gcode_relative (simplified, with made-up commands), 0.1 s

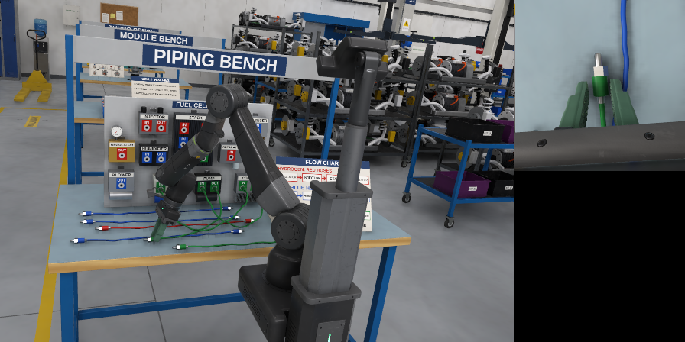R 425 361 20, -5 39 -92, 99 12 0, 23. Base. Camera -1044 588 753, 89 -35 -30, -34 -94 11

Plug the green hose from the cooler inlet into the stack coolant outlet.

G91 G1 X0.1 Y0.3 Z-1.0
